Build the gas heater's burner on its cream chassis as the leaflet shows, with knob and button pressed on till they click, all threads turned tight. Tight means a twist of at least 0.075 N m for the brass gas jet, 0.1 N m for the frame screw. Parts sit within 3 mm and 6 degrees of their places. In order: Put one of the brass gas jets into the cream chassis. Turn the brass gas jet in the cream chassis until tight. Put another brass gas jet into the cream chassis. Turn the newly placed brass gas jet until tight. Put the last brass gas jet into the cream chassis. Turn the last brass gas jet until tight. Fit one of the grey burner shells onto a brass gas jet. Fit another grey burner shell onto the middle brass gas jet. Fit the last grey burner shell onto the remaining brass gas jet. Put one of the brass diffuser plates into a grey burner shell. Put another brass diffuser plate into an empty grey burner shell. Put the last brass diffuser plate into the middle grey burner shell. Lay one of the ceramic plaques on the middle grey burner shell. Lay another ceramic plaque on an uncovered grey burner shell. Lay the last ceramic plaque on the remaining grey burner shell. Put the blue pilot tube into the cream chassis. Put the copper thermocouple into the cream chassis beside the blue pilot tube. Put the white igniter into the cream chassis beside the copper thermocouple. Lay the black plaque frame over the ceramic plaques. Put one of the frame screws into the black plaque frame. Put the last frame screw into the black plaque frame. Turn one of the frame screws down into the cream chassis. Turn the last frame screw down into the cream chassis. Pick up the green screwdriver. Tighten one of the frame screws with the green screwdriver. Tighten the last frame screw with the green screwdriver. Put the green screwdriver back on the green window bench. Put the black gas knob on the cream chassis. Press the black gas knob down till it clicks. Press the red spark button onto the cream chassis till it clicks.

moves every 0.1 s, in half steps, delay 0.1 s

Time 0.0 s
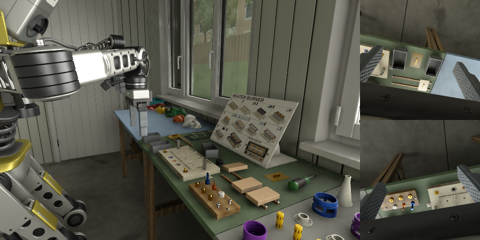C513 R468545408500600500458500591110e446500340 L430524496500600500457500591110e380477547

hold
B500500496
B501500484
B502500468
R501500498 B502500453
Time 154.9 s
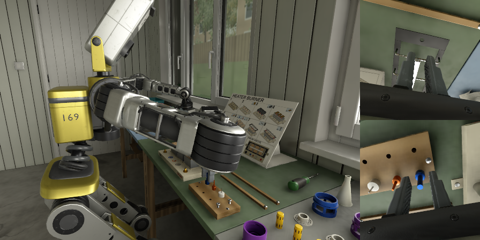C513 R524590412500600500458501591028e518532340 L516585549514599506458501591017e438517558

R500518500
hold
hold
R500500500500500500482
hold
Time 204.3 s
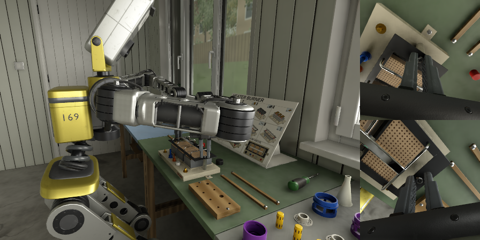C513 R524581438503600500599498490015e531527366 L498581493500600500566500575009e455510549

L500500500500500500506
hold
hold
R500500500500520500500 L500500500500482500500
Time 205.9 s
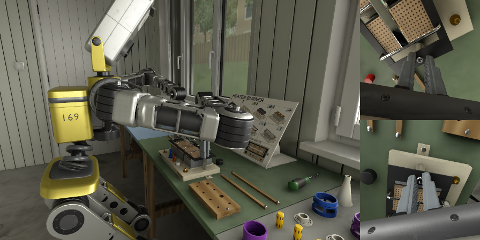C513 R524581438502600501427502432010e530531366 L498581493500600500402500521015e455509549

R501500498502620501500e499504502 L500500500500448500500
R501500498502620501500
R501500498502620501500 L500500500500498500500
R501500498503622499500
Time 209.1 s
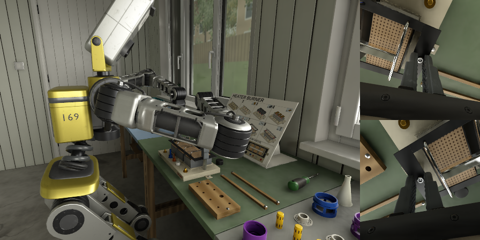C513 R524581438502600501474500597015e529537366 L498581493500600500453500588009e455510549

R500500500496380500500 L500500500500602500500
R500500500498380499500 L500500500498602499500
R500500500498380499500 L500500500498602499500e497500501
R500500500498380499500 L500500500501588498500
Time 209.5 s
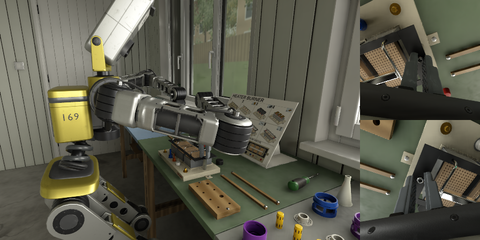C513 R524581438502600500409502541015e530535366 L498581493500600499525501597009e455510549

R500500500496378500500e503486497 L500500500501550498500
R500500500496378499500 L500500500500518500500
R500498500498380499500
R500498500497380501500
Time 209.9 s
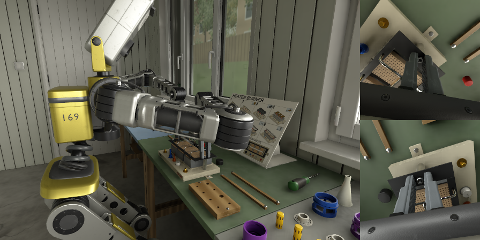C513 R524581438503600500411502455015e530532366 L498581493500600499554501584009e455510549

R500500500496380500500
R499500502496380499500e503490499
R500500500498380499500
R500500500498380499500
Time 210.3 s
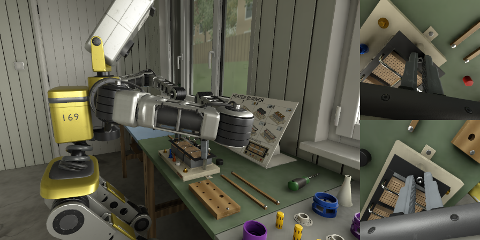C513 R524581438502600500477501403015e530531366 L498581493500600499554501584009e455510549

R500500500497380501500
R500500500497378501500e501488503
R500500500498378499500
R500500500498380499500
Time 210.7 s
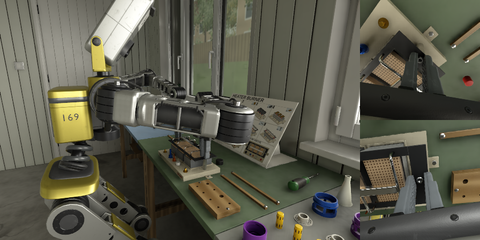C513 R524581438502600500561499421015e530529366 L498581493500600499554501584009e455510549

R500500500496380499500
R502500501498398499500
R500500500500444500500
R500500500500482500500
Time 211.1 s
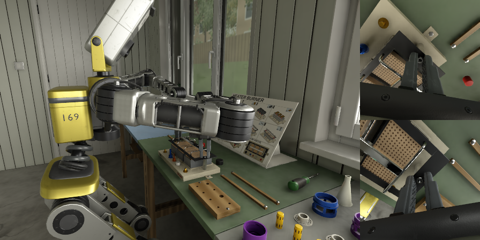C513 R524581438502600500599498487015e531528366 L498581493500600499554501584009e455510549

hold
hold
R500500500500502500485 L500500500500500500510
L500500500500500500508
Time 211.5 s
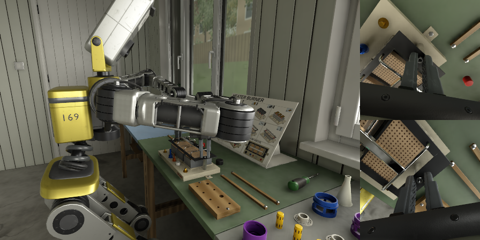C513 R524581438502600500599498490015e531528366 L498581493500600499554501584014e455510549

hold
hold
R500500500500518500500 L502492501500498500500
R500500500502562501500e500496500 L503468503500496500500
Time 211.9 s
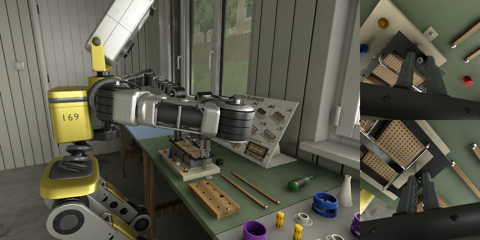C513 R524581438502600500599498488010e531528366 L498581493500600499554501584017e455510549

R500500500502602501500 L511454521500486500500
R500500500502618501500 L526462555500468500500
R500500500502620501500 L541478584500454500500
R502500501504620500500 L548490598500450500500
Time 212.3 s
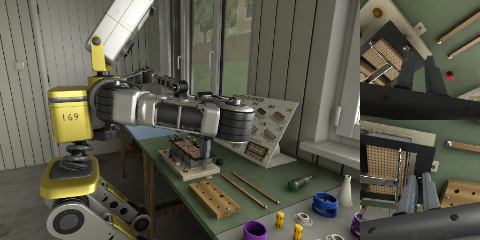C513 R524581438502600500566498425010e531528366 L502573501500600499540500592017e452507550

R502500501504620500500 L549498600500448500500
R502500501503622499500e501502498 L549506600500448500500
R502500501502622501500 L549510600502448501500
R500500500502620501500 L548514600502448501500e510504495
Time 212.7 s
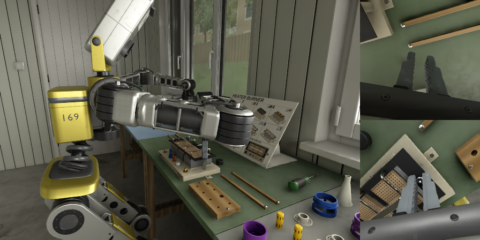C513 R524581438502600500484500401010e530530366 L513573523500600499502501600017e448509553

R500500500504620500500 L546518593500450500500
R501500498503620499500 L542524580500456500500
R501500498503620499500 L533528564502464501500
R501500498502622501500 L522528543503474499500
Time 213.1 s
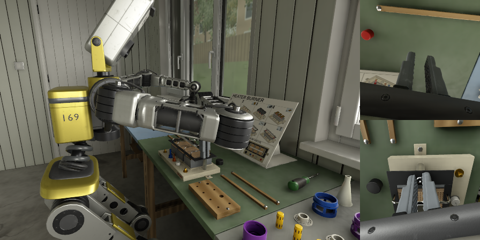C513 R524581438502600500414502450010e530532366 L522577542499600499468501595017e451511552

R500500500504622500500e499504497 L511522521501484498500
R500500500503620499500 L505512508501492498500
R500500500502620501500
R500500500502620501500
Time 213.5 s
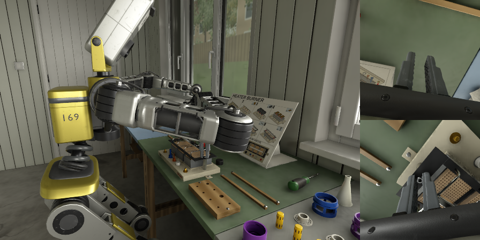C513 R524581438502600500406502535010e530533366 L524581546500600499457501590017e453514551

R500500500504620500500
R500500500504620500500
R500500500504622501500e498506499
R500500500504622501500
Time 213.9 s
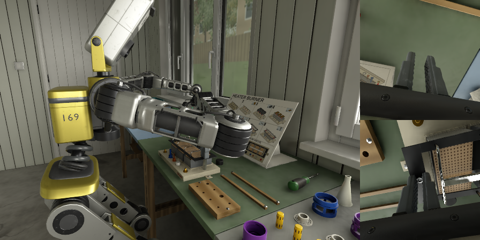C513 R524581438502600500468501595010e529536367 L524581546500600500458501591017e453514551

R500500500504620500500
R500500500503620499500
R500500500502620501500
R500500500504620501500e498508499
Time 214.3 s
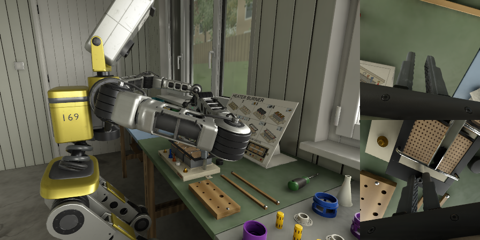C513 R524581438502600500553499585010e529538367 L524581546500600500458501591017e453514551

R500500500503602499500
R500500500501558498500
hold
hold
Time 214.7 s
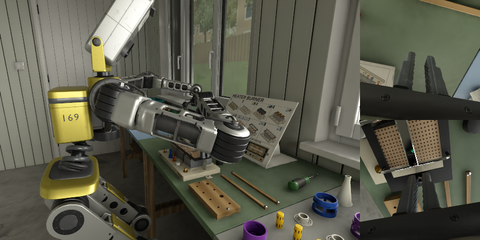C513 R524581438502600500591498541009e529540367 L524581546500600500458501591017e453514551

R500500500502500501510
R500500500500500500506
R500502500500496500500
R502500501500460500500
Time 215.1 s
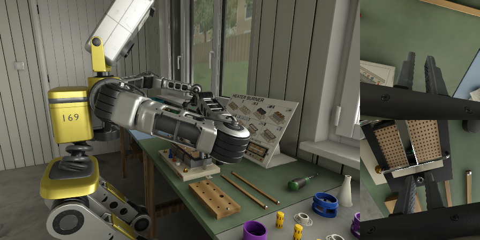C513 R524581438502600500591498542015e529540367 L524581546500600500458501591017e453514551

R501500498498416499500
R500500500498390499500
R500500500497382501500
R500500500496382500500
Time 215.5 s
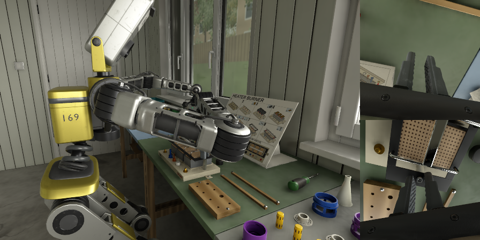C513 R524581438502600501550498586015e529539367 L524581546500600500458501591017e453514551

R500500500496382499500e504482501
R499498502498382499500
R500498500497382501500
R500500500497382501500
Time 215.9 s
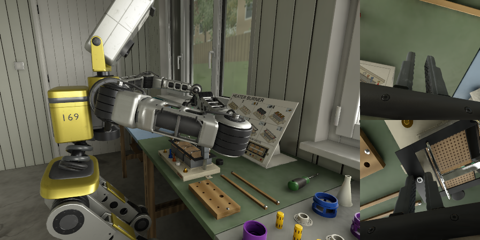C513 R524581438502600500467500594015e529536367 L524581546500600500458501591017e453513551

R500500500498384499500
R501500498498384499500
R500500500496382499500e503488499
R500500500496382499500
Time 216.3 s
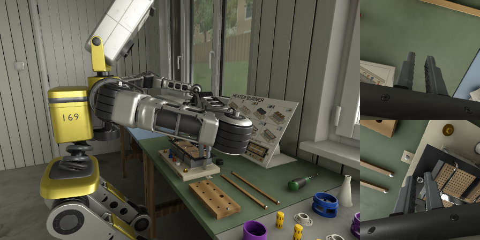C513 R524581438502600500407502536015e530534366 L524581546500600500458500591017e453514551

R500500500497384501500
R500500500497420501500
hold
R500500500500494500500
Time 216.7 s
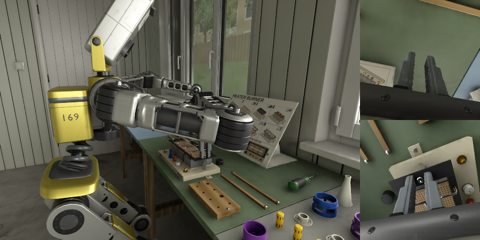C513 R524581438502600500405502470015e530533366 L524581546500600500458500591017e453513551

hold
hold
R500500500500500500485
hold
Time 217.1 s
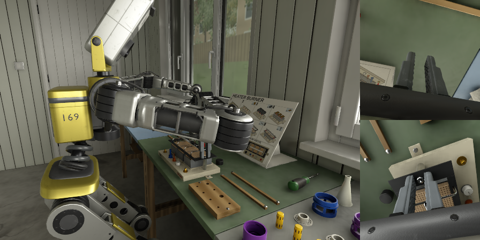C513 R524581438502600500405502469015e530533366 L524581546500600500458501591017e453513551

hold
hold
R502500501501504498500
R502500501501538498500
R502500501503582499500e500500500
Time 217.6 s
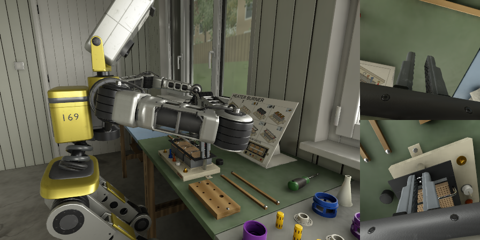C513 R524581438502600500402502479009e530533366 L524581546500600500458501591017e453513551

R502500501503606499500
R502500501503612499500
R502500501503614499500
R502500501504614500500
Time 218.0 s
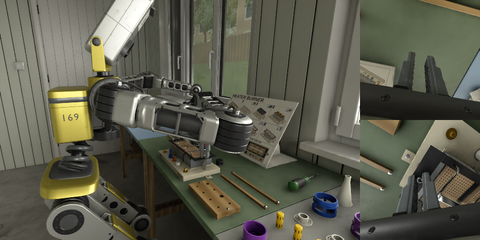C513 R524581438502600500412502547009e530534367 L524581546500600500458501591017e453514551

R502500501504614500500
R502500501503614499500e500502500 L500500500
R502500501502614501500
R502500501504614500500
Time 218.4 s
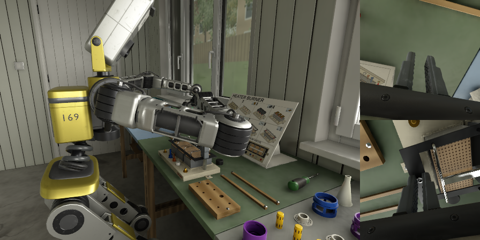C513 R524581438502600500475501597009e530536367 L524581546500600500458501591017e453514551

R502500501503614499500
R502500501503614499500
R503500499503614499500
R503500499503612499500
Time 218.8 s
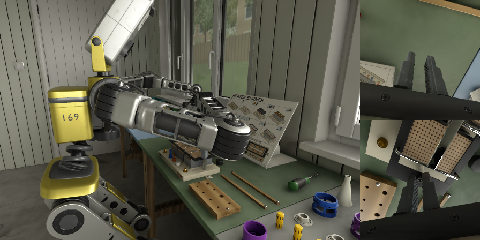C513 R524581438502600500555499584009e529538367 L524581546500600500458501591017e453514551

R500500500503576499500
R499500502503532499500
hold
hold
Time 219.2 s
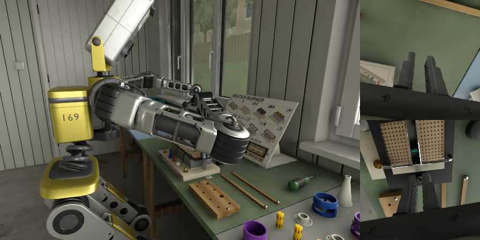C513 R524581438502600500586498552009e528540367 L524581546500600500458500591017e453514551

R501500503500500500510
R499500502500500500508
hold
hold
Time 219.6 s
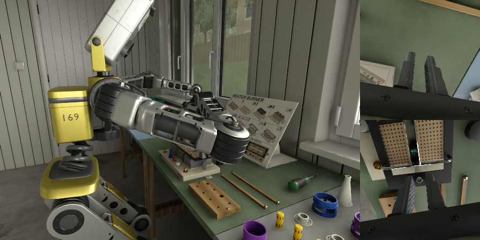C513 R524581438502600500586498552017e529540368 L524581546500600500458501591017e453514551

R501498498
R503476499500498500500e504482500
R507448498498494499500e512458502
R537450486493476495500e511442498
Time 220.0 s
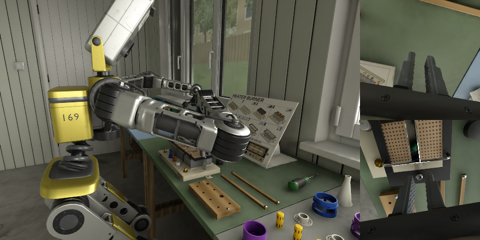C513 R524577438503600500585498553017e529539367 L524581546500600500458500591017e453513551

R578470470486456491500e506436483
R603488460483444487500e500450477
R607498460484440485500e497470480
R609506462487438482500e493488474
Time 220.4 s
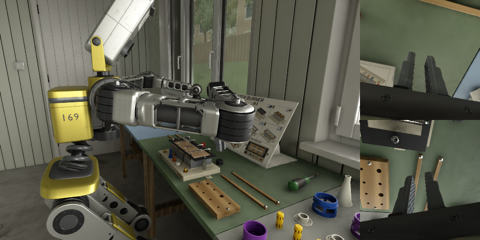C513 R541572432511599493564498577017e530527365 L524581546500600500458501591017e453513551

R610510463490440481500e491492469
R610512465491440479500
R609514467493438478500
R606516468496438477500
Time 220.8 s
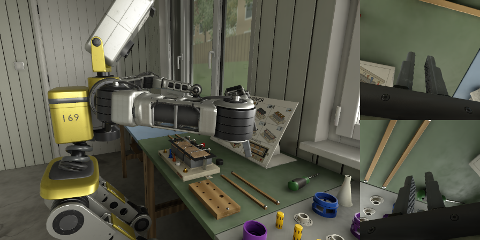C513 R565574424528596494524499597017e529525359 L524581546500600500458500591017e453514551

R606520468498440478500
R606522470500440477500
R604526473502440477500
R595530476506442479500
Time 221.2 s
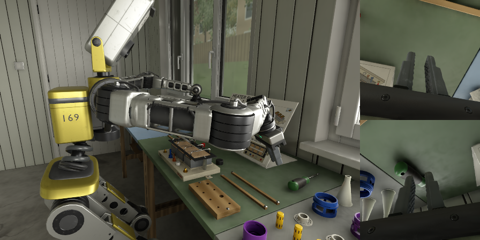C513 R587578418542590509480500598017e526527352 L524581546500600500458501591017e453514551

R581536479507448481500
R556536487506460485500
R529534496504474491500
R510522502504486495500
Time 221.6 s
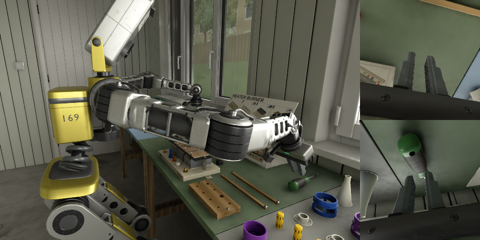C513 R603585414546584527449500586017e524531350 L524581546500600500458500591017e453514551

hold
hold
R499502502
R500502500500502500535
